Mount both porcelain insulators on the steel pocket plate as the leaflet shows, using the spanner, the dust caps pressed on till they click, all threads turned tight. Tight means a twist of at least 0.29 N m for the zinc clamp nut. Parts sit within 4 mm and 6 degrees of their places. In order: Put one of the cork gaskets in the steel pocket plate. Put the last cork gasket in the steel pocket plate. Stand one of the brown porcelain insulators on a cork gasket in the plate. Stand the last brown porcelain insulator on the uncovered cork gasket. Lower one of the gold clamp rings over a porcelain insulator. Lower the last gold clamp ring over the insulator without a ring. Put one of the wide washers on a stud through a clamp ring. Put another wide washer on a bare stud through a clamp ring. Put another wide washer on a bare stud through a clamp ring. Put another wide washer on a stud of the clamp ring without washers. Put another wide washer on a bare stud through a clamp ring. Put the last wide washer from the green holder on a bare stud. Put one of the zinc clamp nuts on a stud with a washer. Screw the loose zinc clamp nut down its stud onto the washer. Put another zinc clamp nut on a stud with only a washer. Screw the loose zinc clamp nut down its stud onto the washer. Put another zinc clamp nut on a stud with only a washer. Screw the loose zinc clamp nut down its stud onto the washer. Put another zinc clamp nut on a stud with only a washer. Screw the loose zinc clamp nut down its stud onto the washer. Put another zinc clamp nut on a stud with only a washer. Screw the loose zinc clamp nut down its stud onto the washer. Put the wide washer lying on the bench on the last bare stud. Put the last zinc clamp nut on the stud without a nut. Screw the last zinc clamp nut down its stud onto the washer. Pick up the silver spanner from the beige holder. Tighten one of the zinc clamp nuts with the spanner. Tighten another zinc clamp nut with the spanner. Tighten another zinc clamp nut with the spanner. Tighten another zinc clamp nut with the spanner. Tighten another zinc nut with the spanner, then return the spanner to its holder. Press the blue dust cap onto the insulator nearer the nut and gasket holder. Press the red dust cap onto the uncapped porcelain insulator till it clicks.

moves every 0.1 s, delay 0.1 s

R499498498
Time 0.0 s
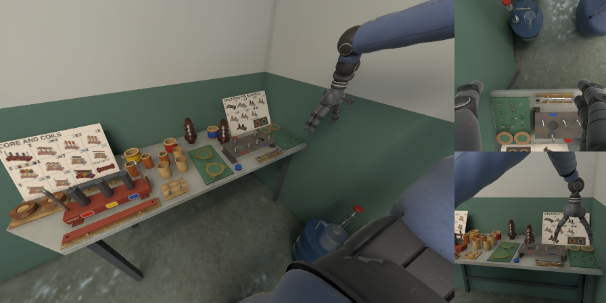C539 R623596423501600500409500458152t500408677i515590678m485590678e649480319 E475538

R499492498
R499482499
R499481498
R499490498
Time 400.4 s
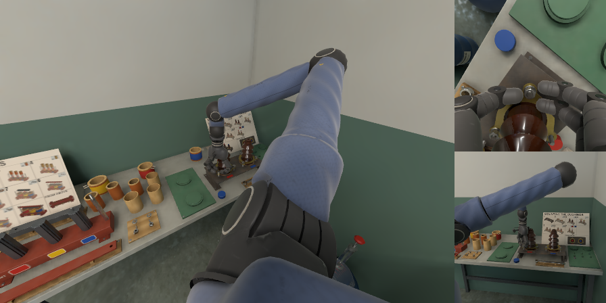C533 R488643416500600500408500540020t500478658i515520660m485520660e584510394 E432532

hold
hold
R500494499t500498500i500502500m500502500
R501487499
R502475496
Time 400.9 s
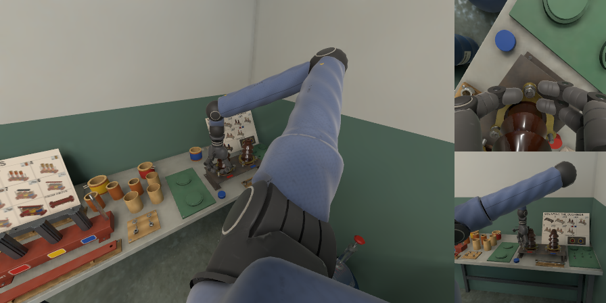C533 R488639416500600500408500540023t500476658i515522660m485522660e585509393 E432532

R502463493
R504450489
R506441486
R509439486
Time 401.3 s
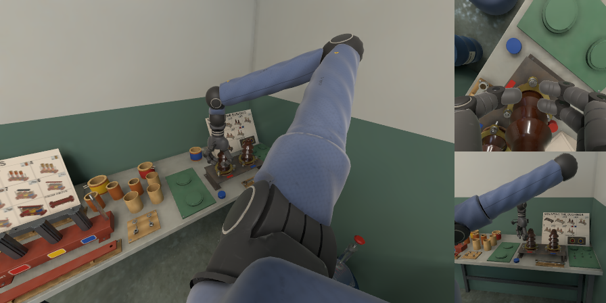C533 R490617412500600501408499540024t500476658i515522660m485522660e590499385 E432532

R513441491
R526455507499504500500
R540470523499507500500
R548485533499509500500
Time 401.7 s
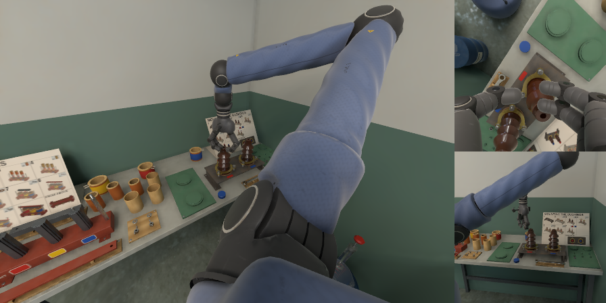C532 R504600418499600500411499546024t500476658i515522660m485522660e599488371 E432532

R550495537500510499500e506479476
R550498539501509499500e500477479
R549496538501509499500e503489487
R548497538501509500500e505499495
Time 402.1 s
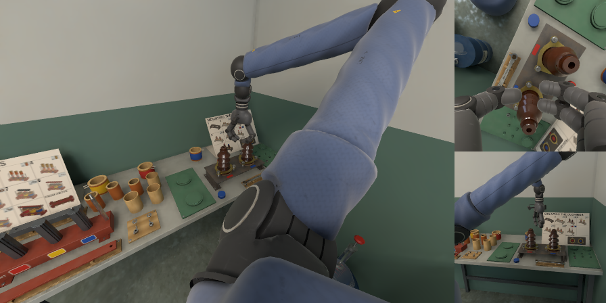C533 R525600435499600499419500559024t500476658i515522660m485522660e602481361 E432532

R549500538501509500500
R550503539501510499500
R548508537501510499500
R541522531501510499500
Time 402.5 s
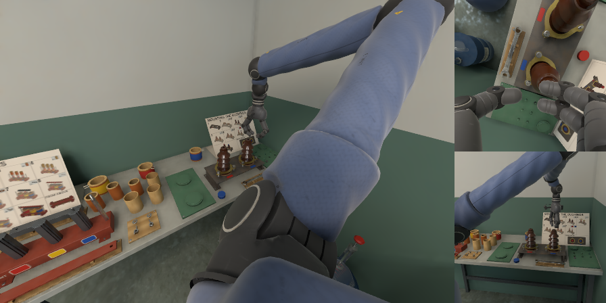C533 R544602450499600499427500569024t500476658i515522660m485522660e603483361 E432532

R535538525501510499500
R528550520501510499500
R524555516502510498500
R522557514502510498500
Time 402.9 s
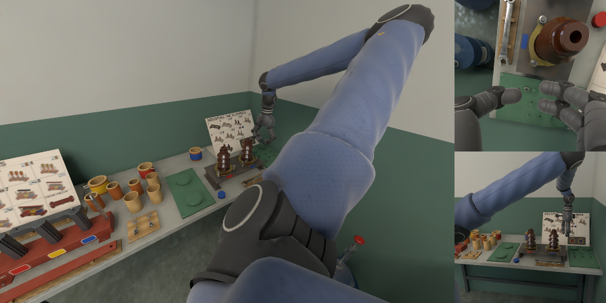C533 R558623460499600499439500579024t500476658i515522660m485522660e606494368 E432532

R520556513501509499500
R521556513501509500500
R520553513502509499500
R515540509502507499500
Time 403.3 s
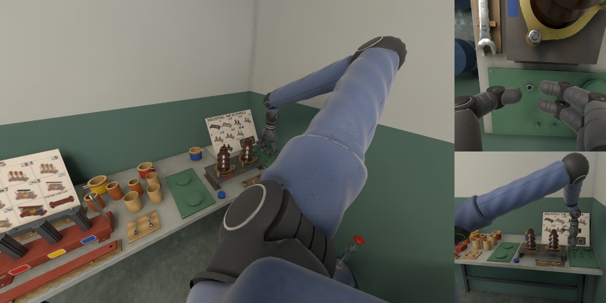C533 R567648466500600499451501587024t500476658i515522660m485522660e606507376 E432532

R508526506501504500500
R503511502
R500502499
hold
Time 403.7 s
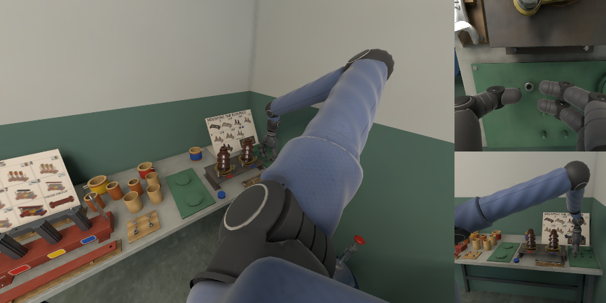C533 R570655468499600500454500589024t500476658i515522660m485522660e606511378 E432532

R499499499
hold
hold
R499499499
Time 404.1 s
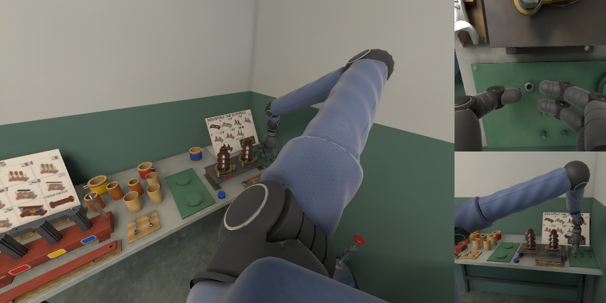C533 R569655468500600500454500589024t500476658i515522660m485522660e606511378 E432532

hold
R499499499
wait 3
R500499499t500495500i500505500m500505499
R501501498500498500500
R501503497500496500500m500504500
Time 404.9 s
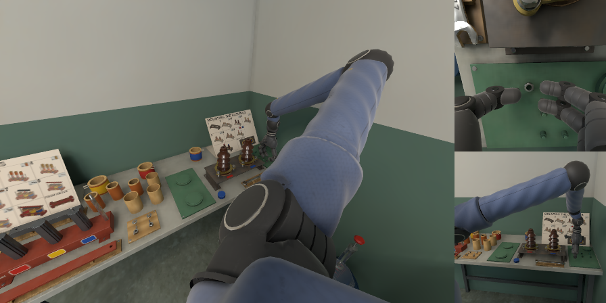C533 R570656468500600500452500588032t500472658i515526660m485526660e606511378 E432532

R501504497
R501504497501498499500
R501503497501497499500
R501503498500497500500
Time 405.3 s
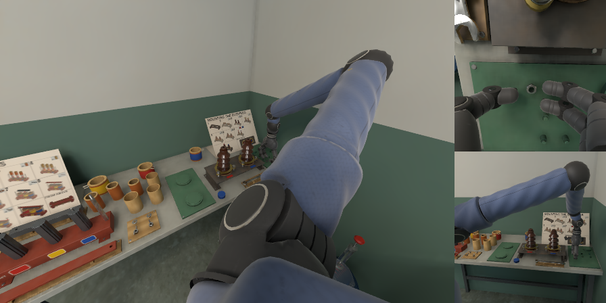C533 R570658467500600500449500586034t500471658i515527660m485527660e606511378 E432532

R501504498500498500500
R501504499500499500500
R500504499
R500504499
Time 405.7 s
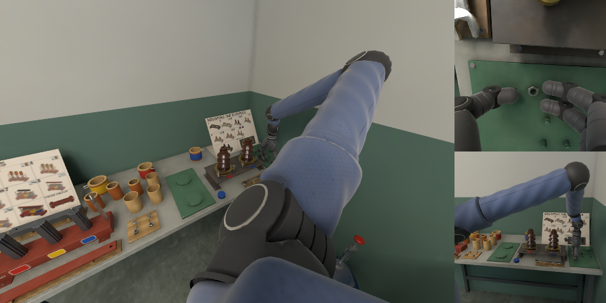C533 R570661467500600500447500585034t500471658i515527660m485527660e606512379 E432532

R500504499
R499504499
R499504499i500501501
R500499499
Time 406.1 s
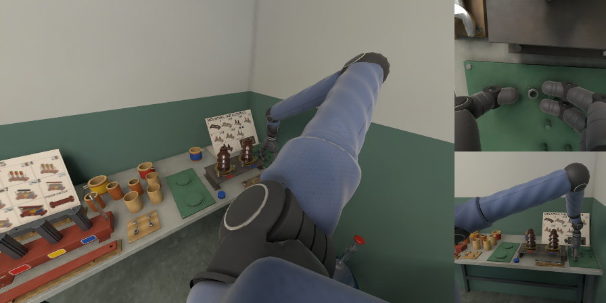C533 R570662467500600501447499585033t500471658i515526659m485527660e606513380 E432532

Ri500502502m500501501
hold
Rm500501500
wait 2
Rt500502500i500500501m500499500
Rt500505500i500496501m500495500
hold
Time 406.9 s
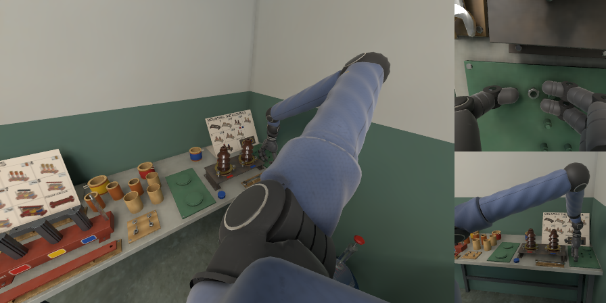C533 R570662467500600501447499585028t500474658i515525660m485525660e606513379 E432532

R500499499t500504500i500495500m500495500
Rt500503500i500495500m500495500
Ri500495500m500495500
Rt500503500i500495500m500495500
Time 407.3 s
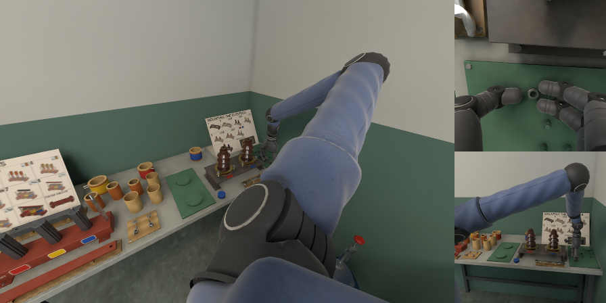C533 R570662467500600500447500585020t500477658i515520660m485520660e606513379 E432532

Rt500503500i500495500m500495500
Rt500504500i500495500m500495500
Rt500504500i500495500m500495500
Rt500504500i500495500m500495500
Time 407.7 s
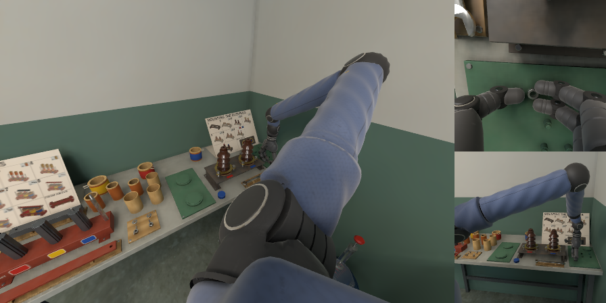C533 R570662467500600500447500585010t500481659i515514660m485514660e605513379 E432532

Rt500504500i500495500m500495500
Rt500504500i500495500m500495500
Rt500499500i500495500m500496500
R500500499t500501499i500499499m500499499
Rt500503497i500499498m500499498
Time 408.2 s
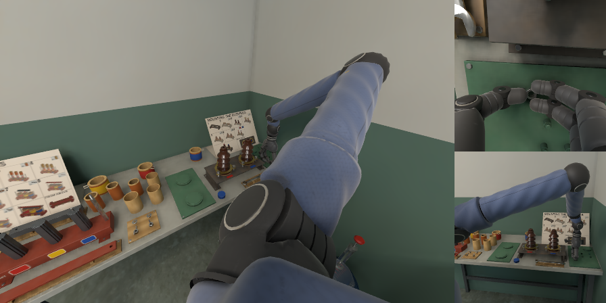C533 R570662467500600500447500585004t500483659i515509660m485509660e605513380 E432532

hold
Rt500504499i500498499m500498499
hold
R499500499
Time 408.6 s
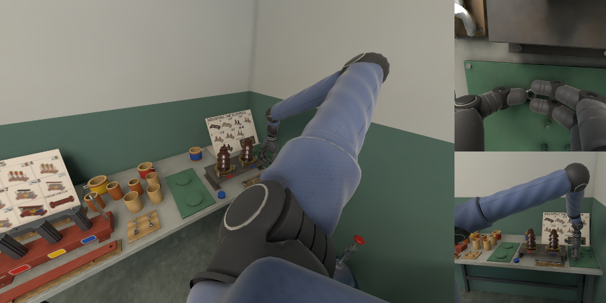C533 R570662467500600500447500585004t500484658i515510660m485510660e605513380 E432532

Rm500497499
Ri500497499
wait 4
R499495499
R499489499500499500500
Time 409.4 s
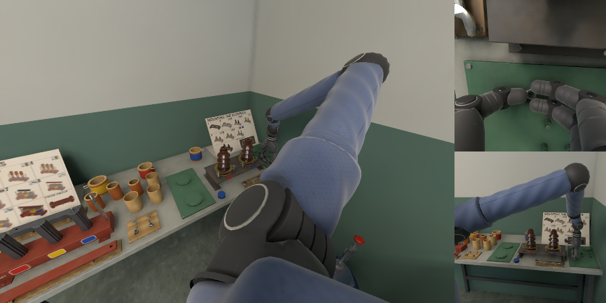C533 R570662467500600500447500585003t500485659i515510660m485510660e605513379 E432532

R497478499500491500500
R494467498500480500500
R491459498500467500500
R487455497500457500500
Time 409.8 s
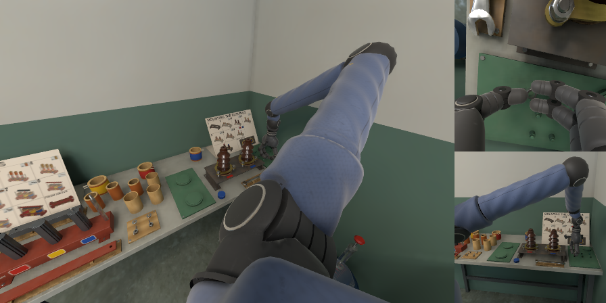C533 R567646466500600500419500558003t500485659i515510660m485510660e603503376 E432532

R486453498500453500500
R486452499500451500500
R486454498500452500500
R486454497500452500500
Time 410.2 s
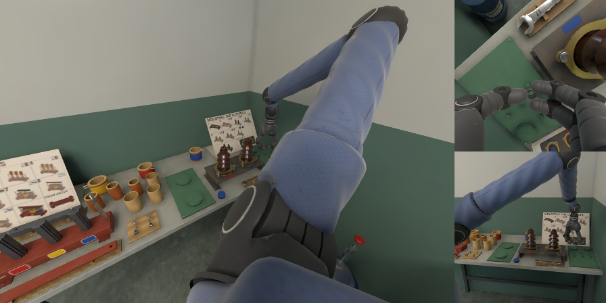C533 R562629466500600500400500496003t500485659i515510660m485510660e594485371 E432532

R487454497500452500500
R485455497500452500500
R480461497500452500500
R475469496500452500500
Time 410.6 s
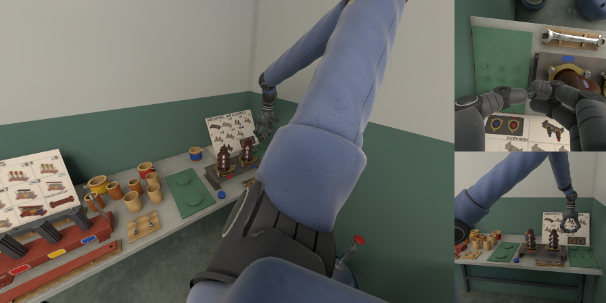C533 R554608465500600500436501423003t500485659i515510660m485510660e581468366 E432532

R468478496500451500500
R461487495500452500500
R456494494500451500500
R454498493500451500500
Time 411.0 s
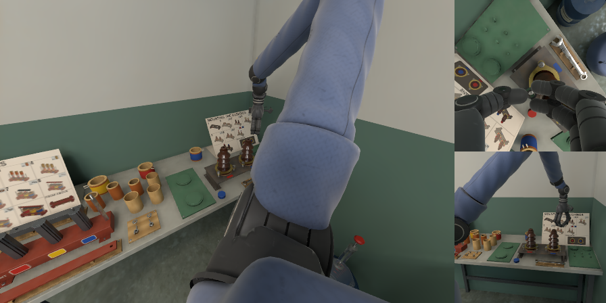C533 R539604463501600500497500400003t500485659i515510660m485510660e565458365 E432532

R453499492500452501500
R453498493500452501500
R453498493500452501500
R454499492500452501500
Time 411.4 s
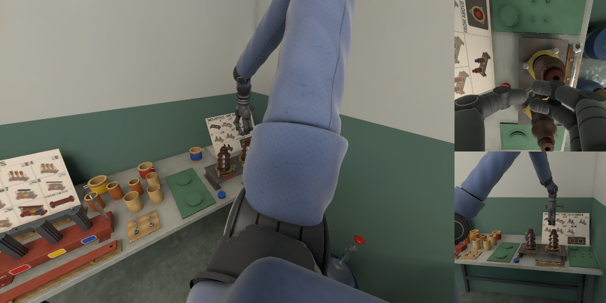C533 R518604460501600500566499425003t500485659i515510660m485510660e547452366 E432532

R458503491500452501500
R462508490500453501500
R467517487500452501500
R473524485500452501500e463505511
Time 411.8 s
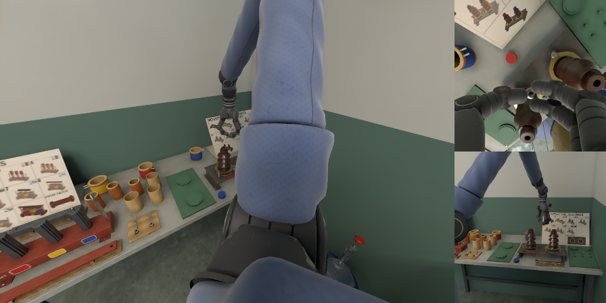C533 R500608456501600500599499490003t500485659i515510660m485510660e529450368 E432532

R479532483500451501500e463509513
R483537481500452501500e466513515
R484538480500453501500e467515517
R485535482500455502500e471516517
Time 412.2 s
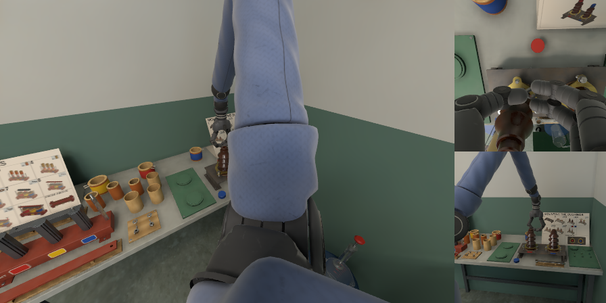C533 R491627448501600500574499567003t500485659i515510660m485510660e511453372 E432532

R489527485500465502500e492516517
R493517490500477501500e514515517
R498507494500489501500e516510513
R500501497e506507508
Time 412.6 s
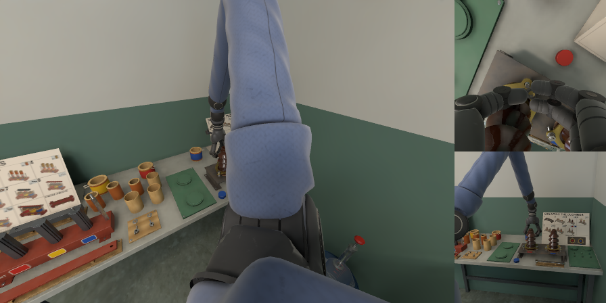C533 R488634444500600499551500586003t500485659i515510660m485510660e512457376 E432532

Re501505505
hold
hold
hold
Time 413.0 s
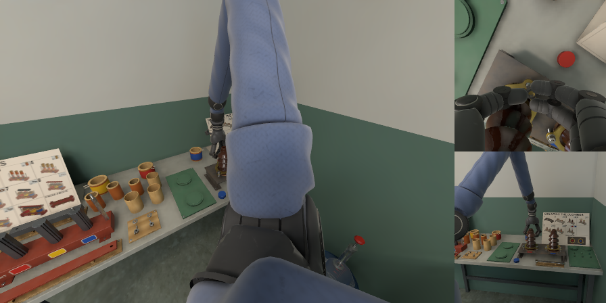C533 R488634444500600500551500586003t500485659i515510660m485510660e512457376 E432532

R502498499
R503497499
hold
hold
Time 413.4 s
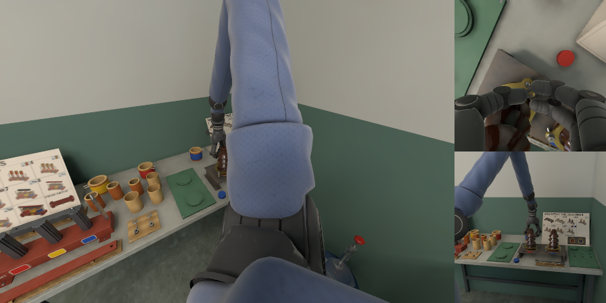C533 R488633444500600500551501586003t500485659i515510660m485510660e513457376 E432532

hold
R500496498e505504505
R501494499e511503504
R501490499e514503503
R504487501500501500500e515501502
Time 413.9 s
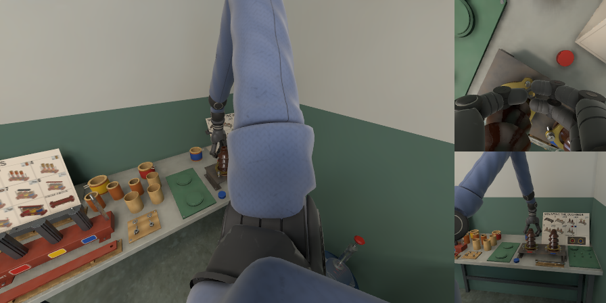C533 R488631444500600499551501586003t500485659i515510660m485510660e517457376 E432532

R511480511501509500500e517500500
R520474521501519499500e532504502
R526472526500524500500e542509505
R530474529500526500500e533509506
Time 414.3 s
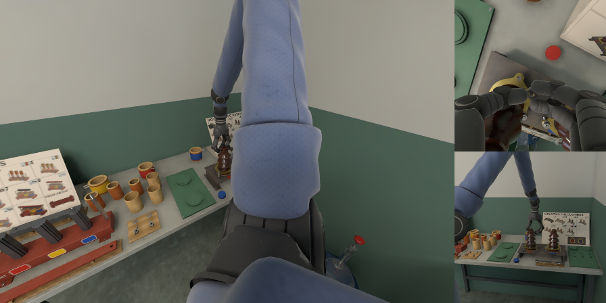C533 R496621453500600500571500571003t500485659i515510660m485510660e531456374 E432532

R535477529500528499500
R543479528500532499500
R552485524500534500500
R559492519501533500500
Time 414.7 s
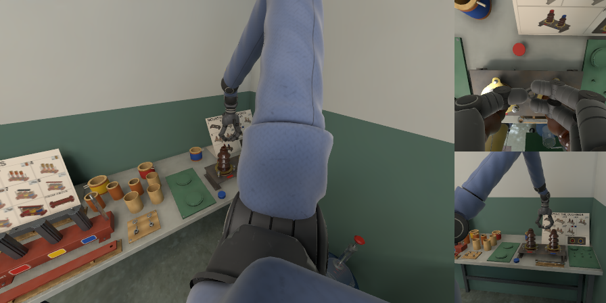C533 R515614465499600499595501530003t500485659i515510660m485510660e546459375 E432532

R560496515501532499500
R560498514500533499500
R558503512500531499500
R557512508500528499500
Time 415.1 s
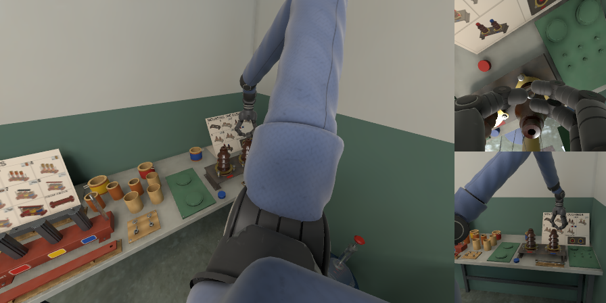C533 R541614472499600500598501480003t500485659i515510660m485510660e561465375 E432532

R551524502501520499500
R543537495501509499500
R537545490
R534549487
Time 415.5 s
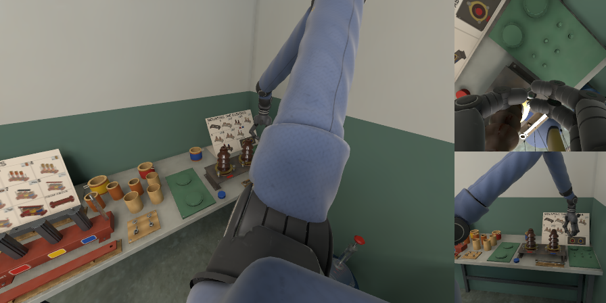C533 R559627472499600500592500462003t500485659i515510660m485510660e571474378 E432532

R533548487
R532548487
R526541489
R520529492
